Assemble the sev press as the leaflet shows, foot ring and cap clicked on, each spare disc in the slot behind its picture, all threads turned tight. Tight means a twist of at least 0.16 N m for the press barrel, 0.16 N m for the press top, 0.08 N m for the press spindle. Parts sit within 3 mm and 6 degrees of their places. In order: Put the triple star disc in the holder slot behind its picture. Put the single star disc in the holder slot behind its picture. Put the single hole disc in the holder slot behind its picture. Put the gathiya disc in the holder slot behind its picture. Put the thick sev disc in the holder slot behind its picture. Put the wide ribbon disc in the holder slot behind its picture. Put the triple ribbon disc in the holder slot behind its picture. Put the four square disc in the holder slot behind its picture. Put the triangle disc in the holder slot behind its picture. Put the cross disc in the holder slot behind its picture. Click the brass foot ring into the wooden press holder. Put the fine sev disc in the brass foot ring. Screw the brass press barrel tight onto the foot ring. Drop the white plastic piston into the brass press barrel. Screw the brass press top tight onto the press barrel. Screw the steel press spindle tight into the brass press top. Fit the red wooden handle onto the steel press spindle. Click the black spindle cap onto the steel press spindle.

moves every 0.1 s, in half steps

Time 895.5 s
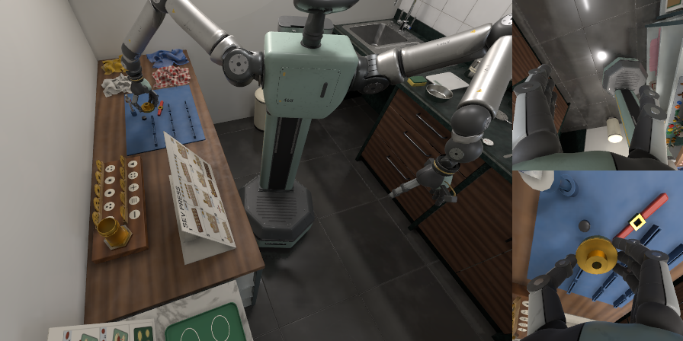C552 R365711507500600501560500580060t500459645i523530646m500537647r477531647e421585497 L637677360500600500400500501126t500576645i523426647m500426647r477426647e668572421

R511480396498474500500
R511480398498474500500
R513482399500474500500
R513482399500474500500
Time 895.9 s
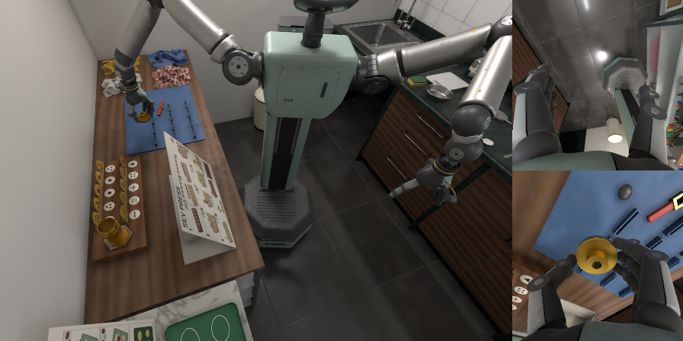C552 R367707484500600501543499590060t500459645i523530646m500537647r477531647e421578489 L637677360500600500400500501126t500576645i523426647m500426647r477426647e668572421

R511482396498472500500
R511482396498472498500e493488466
R511482398500474498500
R511480398498474500500
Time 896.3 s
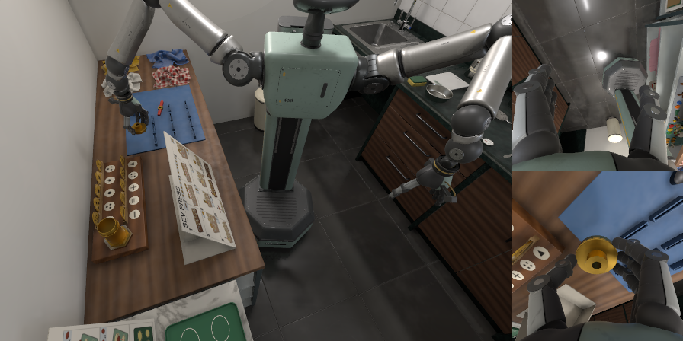C552 R369704464500600501525499597060t500459645i523530646m500537647r477531647e419575481 L637677360500600500400500501126t500576645i523426647m500426647r477426647e668572421

R510480400498474502500
R511480398500474500500
R512482401500474500500
R511482396498472500500
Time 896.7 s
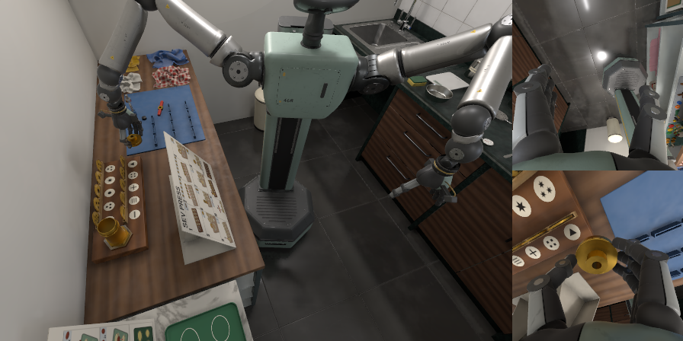C552 R371701441500600501505499600060t500459645i523530646m500537647r477531647e417574471 L637677360500600500400500501126t500576645i523426647m500426647r477426647e668572421

R510480400498474500500
R511480398498474500500e485512457
R511480398500474500500e483514453
R511482396500474500500
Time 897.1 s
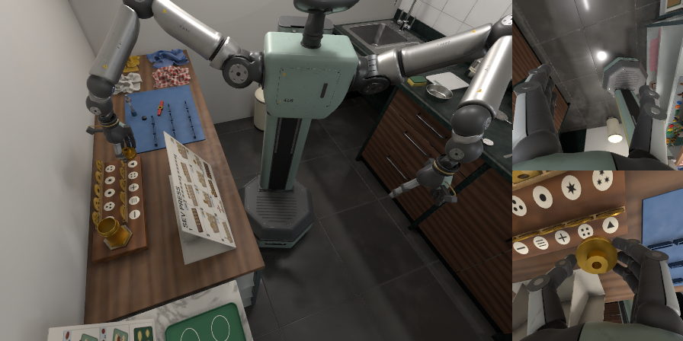C552 R373696415500600501482499598060t500459645i523530646m500537647r477531647e414576461 L637677360500600500400500501126t500576645i523426647m500426647r477426647e668572421

R511482398498474500500
R510482400498474500500
R513480399498472500500
R513480397500472502500
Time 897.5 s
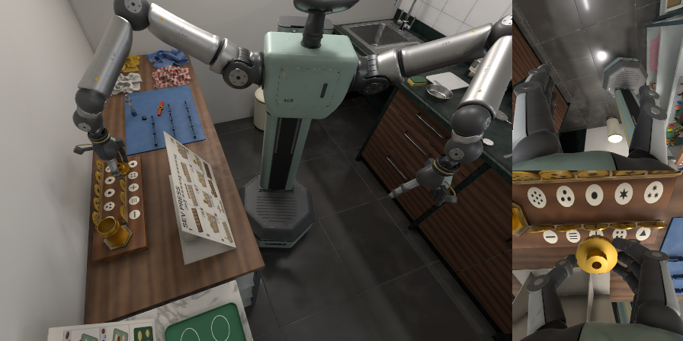C552 R374694395500600500465500594060t500459645i523530646m500537647r477531647e412579448 L637677360500600500400500501126t500576645i523426647m500426647r477426647e668572421

R510480400500474502500
R511480396498474500500
R513482399498474500500
R513486399498474500500
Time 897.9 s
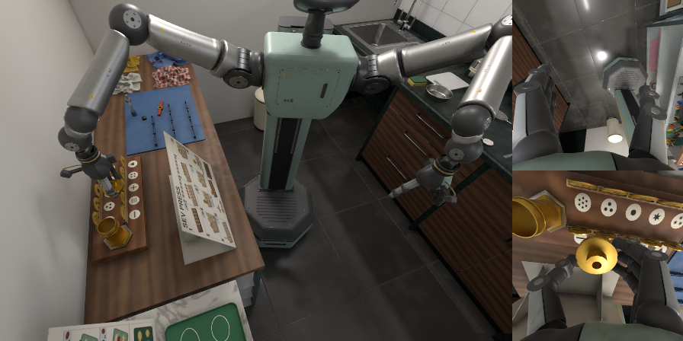C552 R376690372500600500447500585060t500459645i523530646m500537647r477531647e414581430 L637677360500600500400500501126t500576645i523426647m500426647r477426647e668572421

R513488399498474500500
R510492402498476500500
R511498411498478500500
R511502423498486502500i500496499m500491499
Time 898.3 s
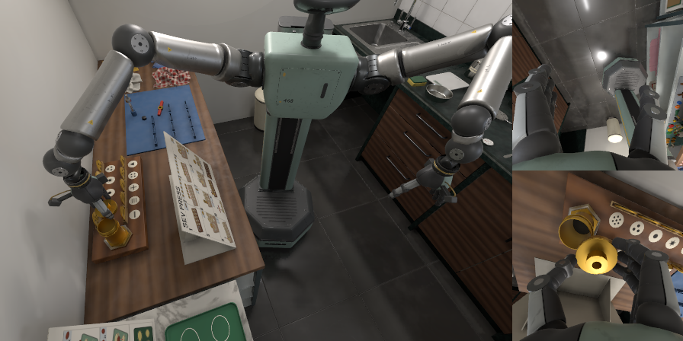C552 R378690348500600500431500572060t500459645i523530646m500537647r477531647e421585410 L637677360500600500400500501126t500576645i523426647m500426647r477426647e668572422

R508504439
R505508458
R502514474
R502508490
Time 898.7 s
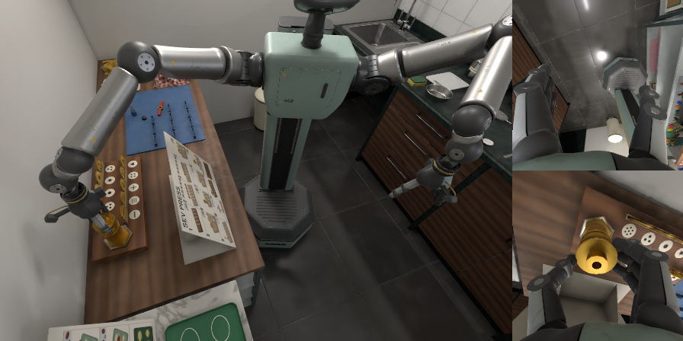C552 R379692339500600500431500572060t500459645i523530646m500537647r477531647e425591401 L637677360500600500400500501126t500576645i523426647m500426647r477426647e668572422

hold
hold
R502496502500500500500
R502496502
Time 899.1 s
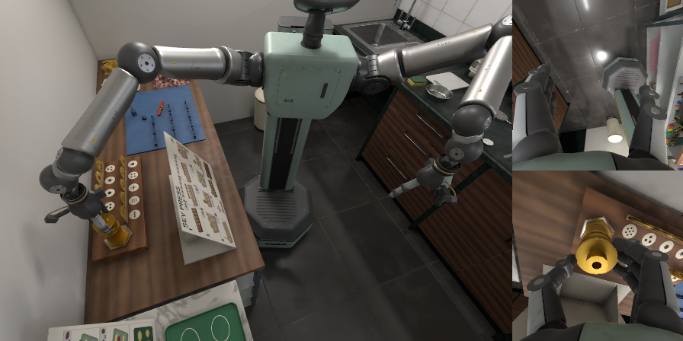C552 R379693339500600500431500572060t500459645i523530646m500537647r477531647e425591401 L637677360500600500400500501126t500576645i523426647m500426647r477426647e668572422

hold
hold
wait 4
R501494504
hold
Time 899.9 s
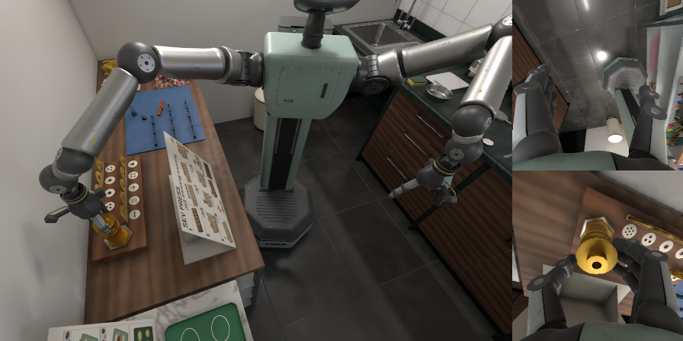C552 R379692339500600500431500572060t500459645i523530646m500537647r477531647e425591401 L637677360500600500400500501126t500576645i523426647m500426647r477426647e668572422

hold
hold
R504500501500500502500
R504502501
R504502503500500502500
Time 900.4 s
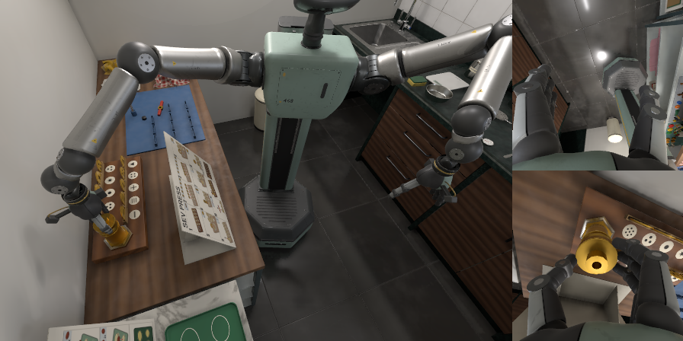C552 R379693339499600500431499572060t500459645i523530646m500537647r477531647e425591401 L637677360500600500400500501126t500576645i523426647m500426647r477426647e668572422

R502502502
hold
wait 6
R502498502
hold
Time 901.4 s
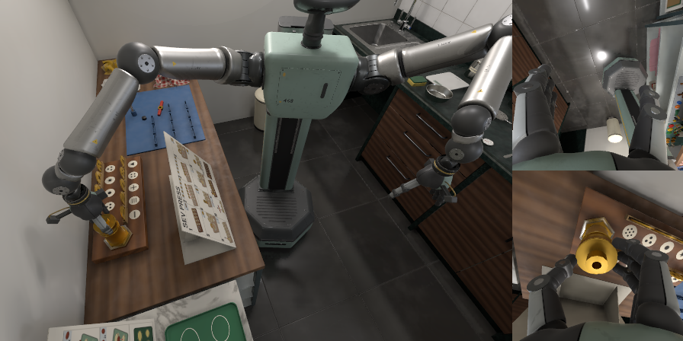C552 R379694339498600500431499572060t500459645i523530646m500537647r477531647e425591401 L637677360500600500400500501126t500576645i523426647m500426647r477426647e668572422

R502500502
R502502502
R502504502
R502502502
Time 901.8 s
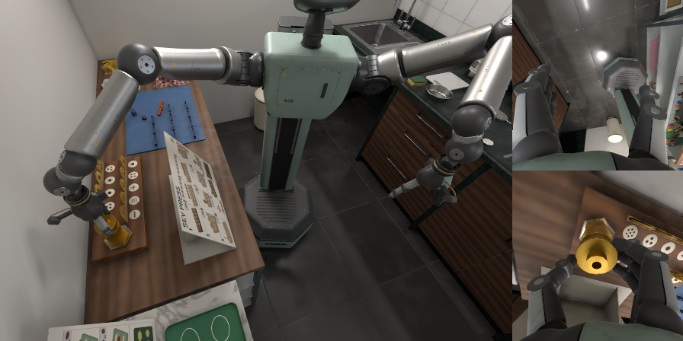C552 R379695339498600500431499572060t500459645i523530646m500537647r477531647e425592400 L637677360500600500400500501126t500576645i523426647m500426647r477426647e668572422

hold
hold
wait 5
R504498503500512500500
R504498503500526500500
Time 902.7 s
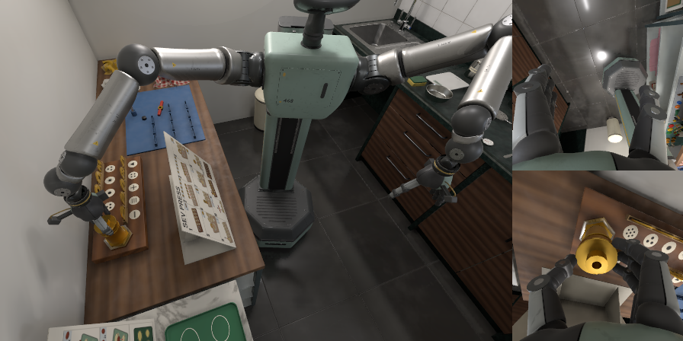C552 R379695339498600500434499575060t500459645i523530646m500537647r477531647e425592400 L637677360500600500400500501126t500576645i523426647m500426647r477426647e668572422

R504498503500544500500
R504498503500564500500
R504498503500584500500
R506498501500600500500
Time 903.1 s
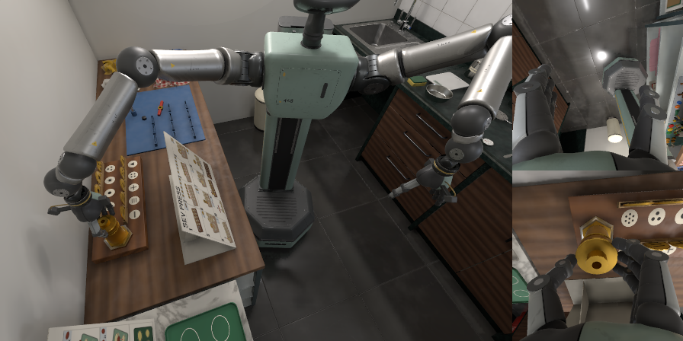C552 R379696339498600500475499597060t500459645i523530646m500537647r477531647e423595401 L637677360500600500400500501126t500576645i523426647m500426647r477426647e668572422

R506496501500606500500e491534492
R504498499502610500500
R504498499502610500500
R505496497500610500500
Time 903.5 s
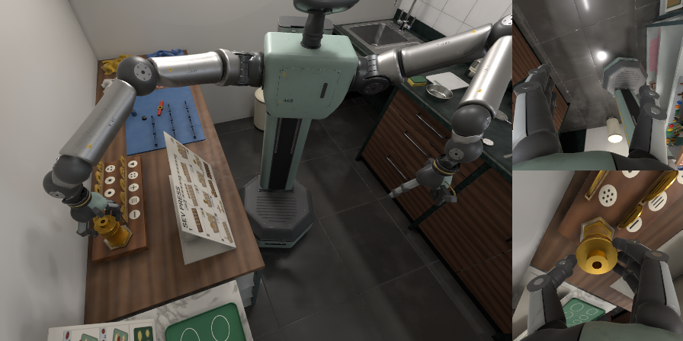C552 R380696339499600502555499584060t500459645i523530646m500537647r477531647e422601400 L637677360500600500400500501126t500576645i523426647m500426647r477426647e668572422

R505496497500608500500
R503498496500608500500e508508487
R503498496500608500500e510500487
R503496496500606500500e508502489
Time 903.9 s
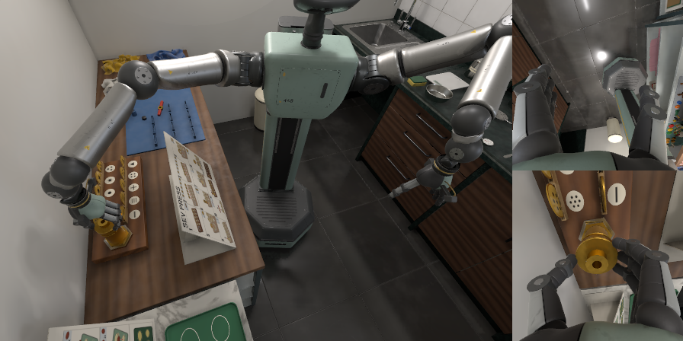C552 R380696339501600502599499516060t500459645i523530646m500537647r477531647e422603399 L637677360500600500400500501126t500576645i523426647m500426647r477426647e668572422

R501498496500608500500e505504493
R499498496500608500500e505504493
R499498496500610500500e503504494
R498498498500608502500e500502498
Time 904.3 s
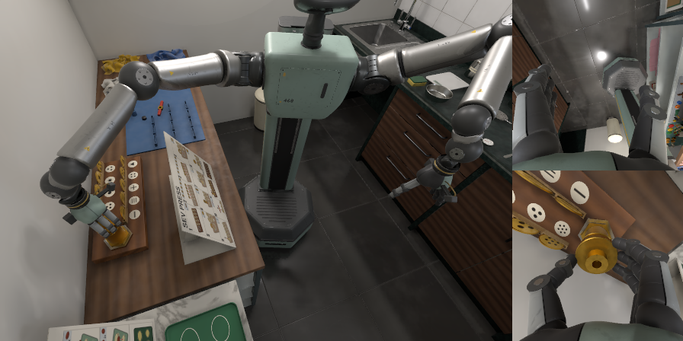C552 R380696338502600502585499447060t500459645i523530646m500537647r477531647e422603399 L637677360500600500400500501126t500576645i523426647m500426647r477426647e668572422

R496498497500610502500e500500500
R496498499500608500500
R496498499500610500500e498504502
R496498499500610502500
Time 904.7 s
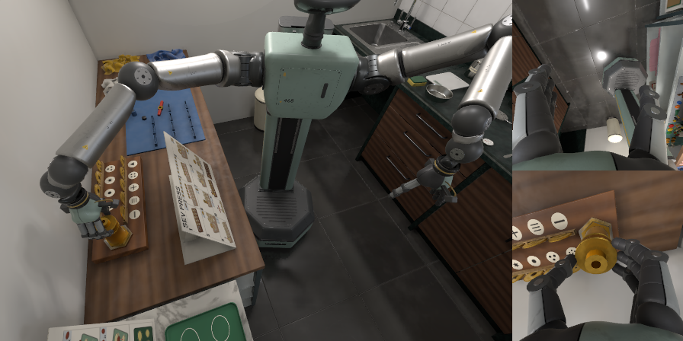C552 R380696338502600500507500400060t500458645i523529646m500536647r477530646e421603400 L638677360500600500400500501126t500576645i523426647m500426647r477426647e668572422

R498496502500610502500e498500502
R497498504500606500500m500493499e497498504
R497498504500586500500
R497496504500562502500
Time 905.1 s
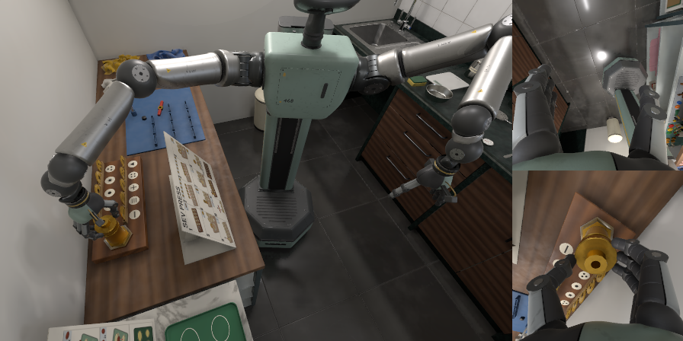C552 R379696338502600499442500419060t500458645i523529646m500536647r477530646e420603401 L637677360500600500400500501126t500576645i523426647m500426647r477426647e668572422

R500498502500534502500
R500498502500512500500
hold
hold
